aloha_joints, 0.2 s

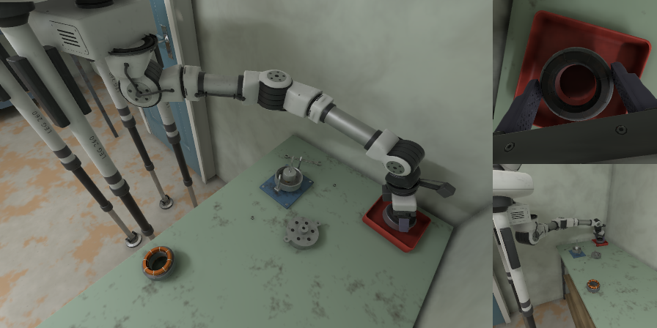R joints -31 88 96 50 101 62 -29, 1009 91 52, 42 7 -91, 12 -99 -2, 79. Torso joints 630. Base. Camera 751 -406 624, -29 61 -74, 90 44 1
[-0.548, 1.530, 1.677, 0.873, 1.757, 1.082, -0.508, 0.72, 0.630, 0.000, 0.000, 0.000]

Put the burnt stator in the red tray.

[-0.553, 1.526, 1.680, 0.881, 1.763, 1.075, -0.513, 0.63, 0.631, 0.000, 0.000, 0.000]
